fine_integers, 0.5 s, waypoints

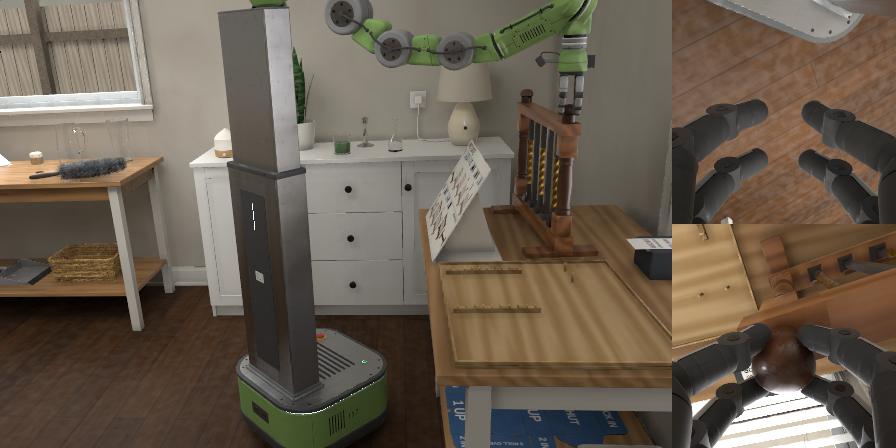R 363 -726 1164, 0 0 -100, 85 52 0, 15, tips 20 -14 145, 18 16 145, -18 17 145, -18 -17 146. L 74 287 606, -36 -2 -93, -88 -33 34, 20, tips 18 18 146, 18 -18 146, -18 -18 146, -18 18 146. Base. Camera -1099 -1551 1402, 60 74 -31, 77 -64 -5
36304,-72644,116434,-15371,-27353,-45,1475,1983,-1448,14508,1842,1627,14506,-1842,1740,14548,-1842,-1734,14558,7434,28703,60611,23569,-16688,-4191,2038,1843,1824,14634,1842,-1814,14637,-1842,-1842,14648,-1842,1836,14648,0,0,0

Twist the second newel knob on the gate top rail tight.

36304,-72644,116434,-27527,-15037,80,0,1782,764,13401,1942,-1667,12704,-1742,-1848,12548,-1742,1747,12659,7432,28684,60607,23441,-16731,-4308,2037,1843,1837,14637,1842,-1841,14645,-1842,-1868,14656,-1842,1863,14657,18,9,0
